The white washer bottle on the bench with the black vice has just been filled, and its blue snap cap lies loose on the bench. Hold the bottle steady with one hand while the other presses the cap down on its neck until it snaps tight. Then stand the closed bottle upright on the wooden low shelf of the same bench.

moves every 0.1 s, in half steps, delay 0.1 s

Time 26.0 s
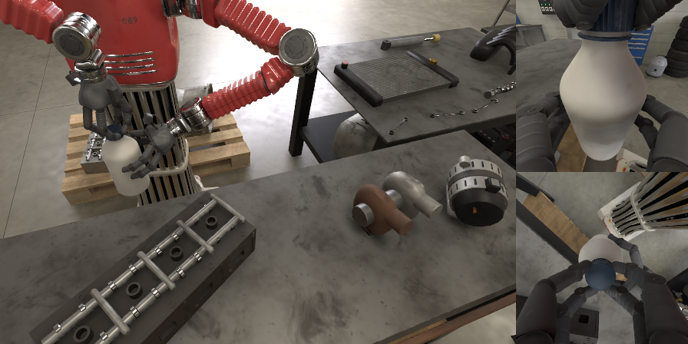C547 R415625401500600500541500591025t521479645i518520645m482509644r482487644e344525403 L414653401419536454450501587086t518552647i518450647m482450646r482551646e532590441

hold
hold
hold
Rt498516494i500475490m500482490r500520490
R499494503t500501500i500499500m500499500r500501500
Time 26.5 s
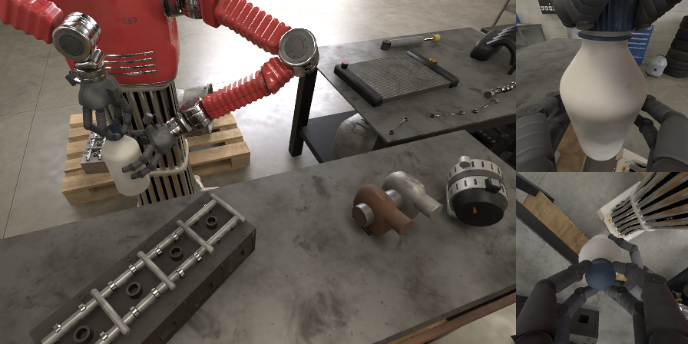C547 R415626401500600500541500591026t522478645i518520645m482509644r482487644e344525403 L415653401419536454450500587086t518552647i518450647m482450646r482551646e532590441

Rt500499500i500500501m500501500r500499500
hold
Rt499500499i500500499m500500499r500500499
R499492503t499500499i500500499m500501499r500500499
R499482503t499496499i500504499m500505499r500496499
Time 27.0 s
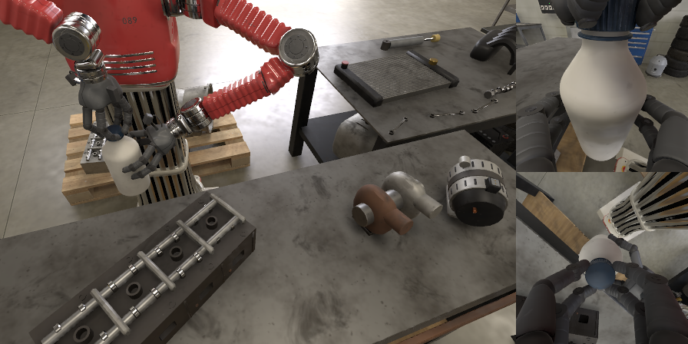C547 R415625401500600500541500591032t522475646i518523646m482512645r482484645e344525403 L415653401419536454450500587086t518552647i518450647m482450646r482551646e532590441

R499470503t498491501i500509500m500516501r500486501
R499458503t498486501i500513500m500525501r500480501 L501496502
R498450505t498487501i500512501m500523502r500481501
R493448509t499493500m500513501r500489500
R489456516t499499500r500496500 L501496502
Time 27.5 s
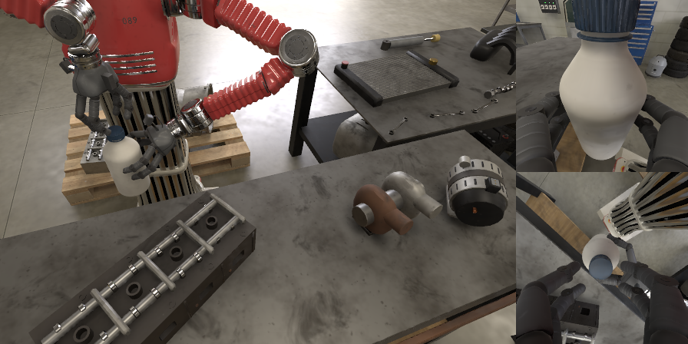C547 R414615401500600500541500591061t519460646i518537647m482538646r482463646e340521406 L415654401419536454450499587085t518552647i518450647m482450646r482551646e532590441

R488470518t499502500i500501500 L508504503500496500500
R487486516 L518514506500490500500
R491496510 L527530508500484500500
L538542508500480500500
R499498503 L551558508500474500500
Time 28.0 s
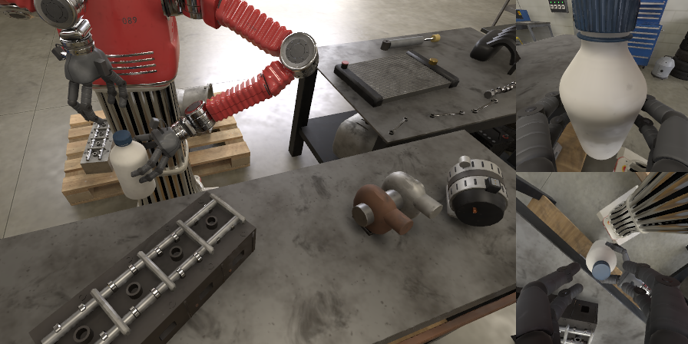C547 R412612404500600499541500591060t518462646i518538647m482538646r482462646e337519407 L420661402424536446442499581085t518552647i518450647m482450646r482551646e534595446

L561568511500468500500
L565574514500466500500
L566572513500466500500
L568568512500466500500e497538529
L566562513500468500500
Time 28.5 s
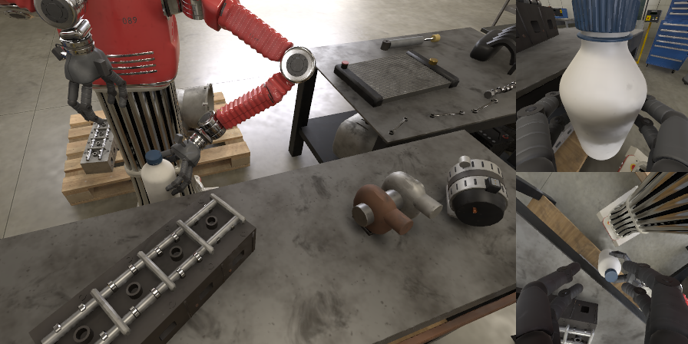C547 R412612404500600500541500591060t518462646i518538647m482538646r482462646e337519407 L438680404443536426420499560085t518552647i518450647m482450646r482551646e535607456

L557552510500472500500
L546540511500478500500
L534526507499484498500
L521516504499490498500
L512506502500494500500
